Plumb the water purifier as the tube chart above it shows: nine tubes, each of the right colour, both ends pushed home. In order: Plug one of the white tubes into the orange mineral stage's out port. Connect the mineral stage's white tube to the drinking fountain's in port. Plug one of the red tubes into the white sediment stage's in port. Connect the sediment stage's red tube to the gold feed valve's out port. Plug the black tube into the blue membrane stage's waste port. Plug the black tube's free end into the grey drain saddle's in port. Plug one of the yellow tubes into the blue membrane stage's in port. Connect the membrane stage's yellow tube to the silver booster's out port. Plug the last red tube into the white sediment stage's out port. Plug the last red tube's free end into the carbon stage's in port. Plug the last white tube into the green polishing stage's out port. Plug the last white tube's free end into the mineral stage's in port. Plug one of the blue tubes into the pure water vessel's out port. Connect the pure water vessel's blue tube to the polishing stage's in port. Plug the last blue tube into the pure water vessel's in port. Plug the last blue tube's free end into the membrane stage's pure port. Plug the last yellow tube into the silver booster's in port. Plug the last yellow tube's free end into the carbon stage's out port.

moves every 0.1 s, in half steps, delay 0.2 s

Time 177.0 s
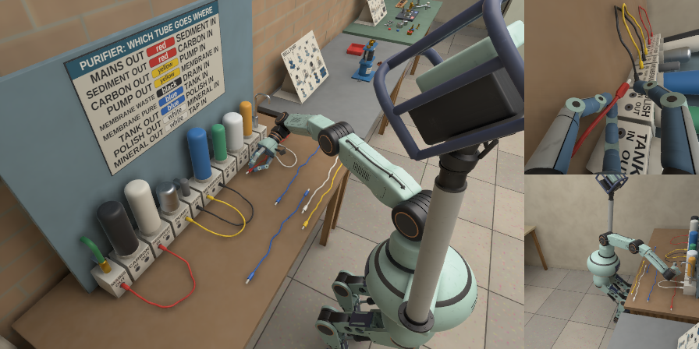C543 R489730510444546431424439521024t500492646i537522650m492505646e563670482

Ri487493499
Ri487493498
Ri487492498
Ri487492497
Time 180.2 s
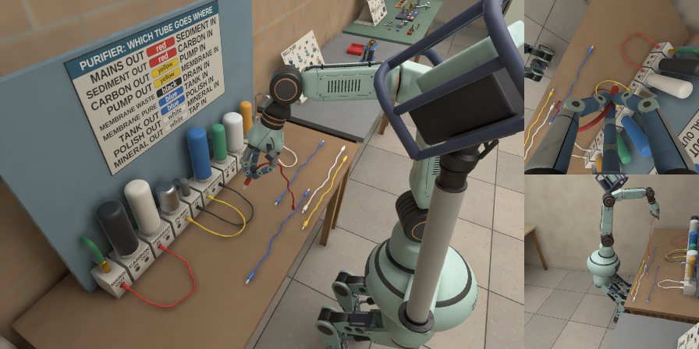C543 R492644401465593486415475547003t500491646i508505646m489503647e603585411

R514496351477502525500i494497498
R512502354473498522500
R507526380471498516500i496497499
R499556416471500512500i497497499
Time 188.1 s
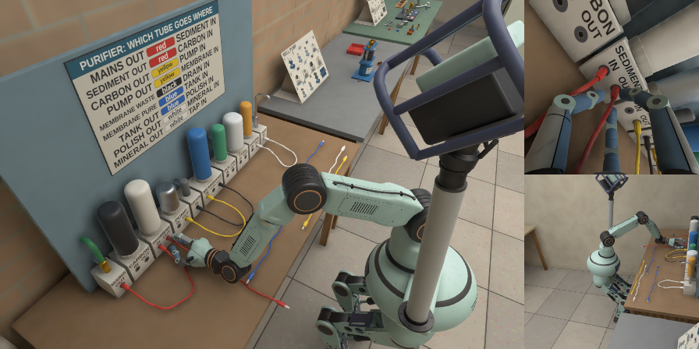C543 R425730414415519549535451580025t500480646i518511647m482511647e525643396

R523458491491482479500
R518472495488474471500
R516478497488472467500
R516480497490472469500
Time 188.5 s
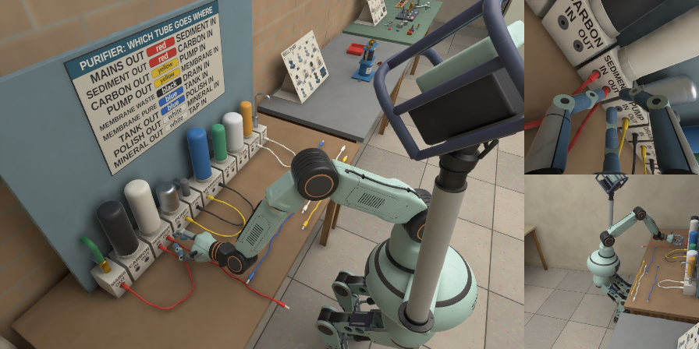C543 R429722411414528542525451584026t500479647i518511647m482511647e531632398

R516480495492470469500
R516482497492470469500
R516482497494472472500
R516482495496472472500
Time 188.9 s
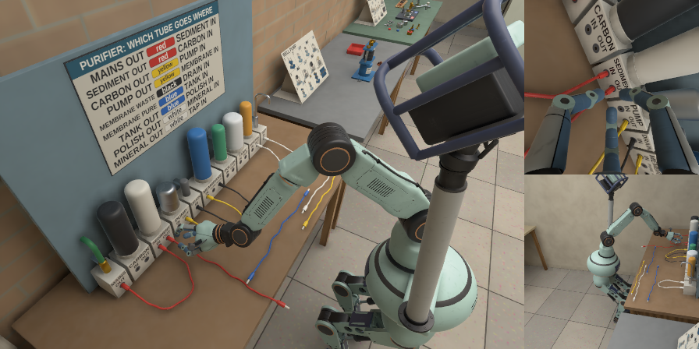C543 R434718409417552518492456590026t500479647i518511647m482511647e542616407

R514480495498472470500
R512482495500472470500
R506486496502472470500
R502494498502472466500
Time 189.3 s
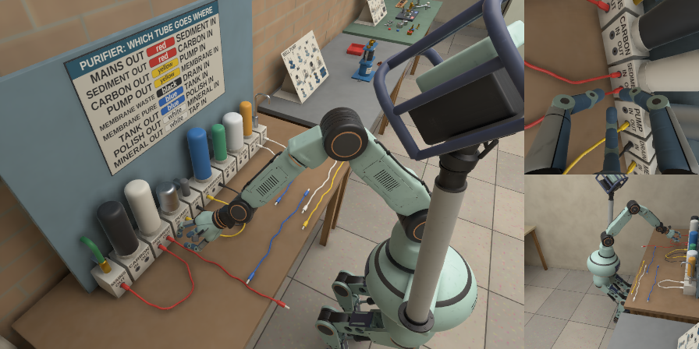C543 R437714408428569501465463586026t500479647i518511647m482511647e547611410

R494504504504474464500
R486512507508474464500
R482516507510474463500
R482516507512474463500
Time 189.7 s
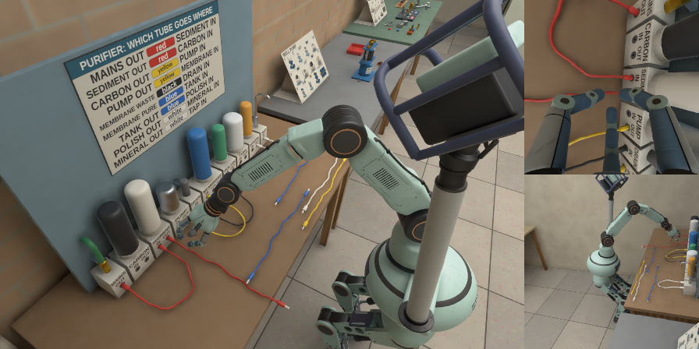C543 R438714407445583491443471577026t500479647i518511647m482511647e545613412

R482518505514476465500
R482520505516478467500
R482518505518482469500
R484518505520486473500
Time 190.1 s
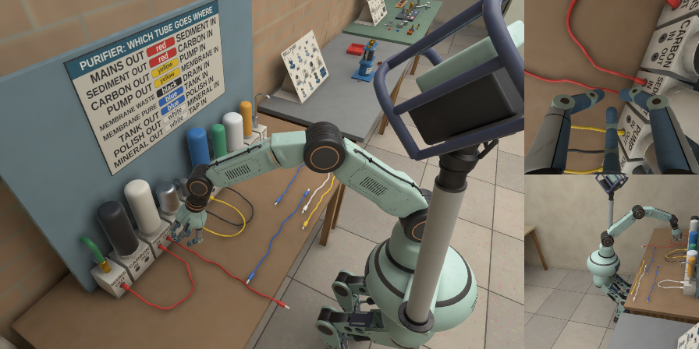C543 R435718409475596492422485560026t500479647i518511647m482511647e531631411

R488514501515490481500
R494510500511494489500
R498504502
hold
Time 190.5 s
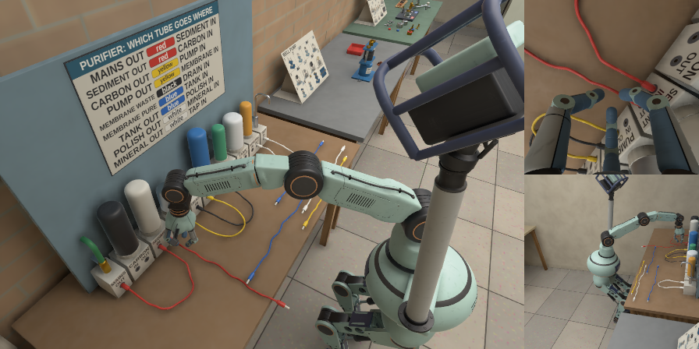C543 R432722410493600502414493551026t500479647i518511647m482511647e523649407

hold
hold
Rt500483500
Rt500482501
Rt500481501
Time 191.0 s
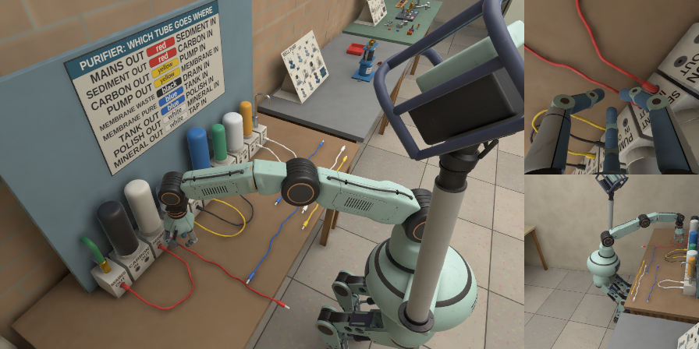C543 R432722411494600503414493550026t500479647i518511647m482511647e523650407

Rt500481499
Rt500486499
hold
hold
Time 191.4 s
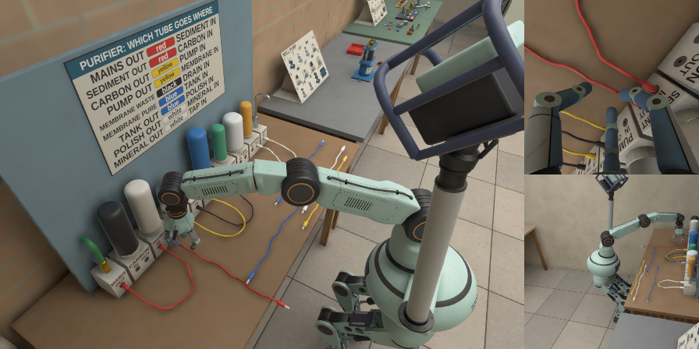C543 R432722411494600503414493550042t500456648i518511647m482511647e523650407

hold
hold
R500510500
R500522500
R500538500
